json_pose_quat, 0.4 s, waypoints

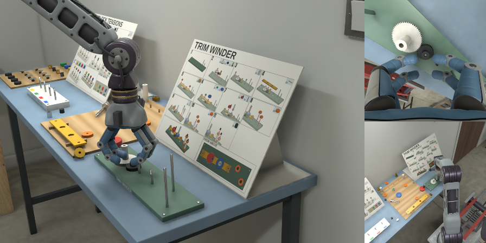R -59 -435 858, -6 5 -100, -76 -65 1, 26, tips 18 -21 131, 18 21 131, -18 21 130, -18 -21 131. Base. Camera -1006 -37 1335, 81 -47 -35, -51 -86 -4
{"arm": {"position": [-0.059, -0.435, 0.858], "rotation": [0.011, -0.909, 0.416, 0.039], "gripper": 0.026, "thumb": [0.018, -0.021, 0.131], "index": [0.018, 0.021, 0.131], "middle": [-0.018, 0.021, 0.130], "ring": [-0.018, -0.021, 0.131]}, "base": [0.000, 0.000, 0.000]}

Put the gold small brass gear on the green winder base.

{"arm": {"position": [0.014, -0.445, 0.894], "rotation": [0.012, -0.906, 0.422, 0.039], "index": [0.018, 0.021, 0.130], "middle": [-0.018, 0.020, 0.130], "ring": [-0.018, -0.021, 0.130]}, "base": [-0.001, 0.000, 0.000]}
